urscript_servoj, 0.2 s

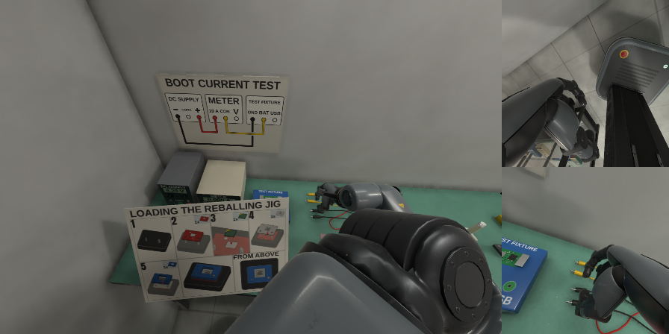R joints -52 13 45 125 -136 57 -153, 230 -512 858, 18 17 -97, 49 -87 -6, 11, tips 17 27 107, 26 65 109, 6 44 75, -13 40 67. L joints -40 36 -20 125 40 -100 81, 102 225 724, -65 -65 -39, 0 -52 85, 29, tips 17 -15 108, 27 -77 109, 6 -44 75, -13 -40 67. Torso joints 688. Base. Head -43 45. Camera 110 -56 1446, 52 -49 -70, -68 -73 0
servoj([-0.9109, 0.2345, 0.7798, 2.1796, -2.3740, 1.0014, -2.6648]) # right
rq_move(225) # right
set_thumb([0.017, 0.027, 0.107]) # right
set_index([0.026, 0.065, 0.109]) # right
set_middle([0.006, 0.044, 0.075]) # right
set_ring([-0.013, 0.040, 0.067]) # right
servoj([-0.6917, 0.6220, -0.3417, 2.1783, 0.7021, -1.7389, 1.4077]) # left
rq_move(179) # left
set_thumb([0.017, -0.015, 0.108]) # left
set_index([0.027, -0.077, 0.109]) # left
set_middle([0.006, -0.044, 0.075]) # left
set_ring([-0.013, -0.040, 0.067]) # left
set_torso([0.688])
set_base([0.000, 0.000, 0.0000])
set_head([-0.7491, 0.7773])

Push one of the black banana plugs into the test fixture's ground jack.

servoj([-0.9544, 0.2185, 0.7100, 2.1815, -2.5088, 0.9542, -2.6200]) # right
set_middle([0.006, 0.045, 0.075]) # right
set_ring([-0.013, 0.041, 0.067]) # right
servoj([-0.6890, 0.6212, -0.3435, 2.1726, 0.7016, -1.7364, 1.4063]) # left
rq_move(178) # left
set_thumb([0.017, -0.015, 0.109]) # left
set_torso([0.689])
set_base([0.000, 0.000, 0.0001])
set_head([-0.7472, 0.7771])
